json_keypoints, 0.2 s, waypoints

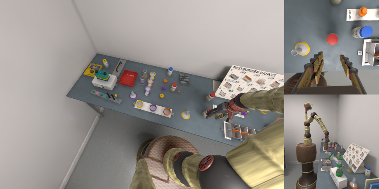R 408 -222 134, 0 0 -100, 1 -100 0, 52. Base. Camera 38 208 896, 45 14 -88, 30 -95 0
{"arm": {"points": [408.6, -221.8, 254.0, 407.9, -185.5, 134.1, 408.9, -257.5, 133.9]}, "base": [0.0, 0.0, 0.000]}

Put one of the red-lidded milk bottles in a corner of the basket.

{"arm": {"points": [421.1, -222.5, 254.7, 420.5, -186.3, 134.8, 421.4, -258.3, 134.7]}, "base": [0.3, -0.3, 0.001]}
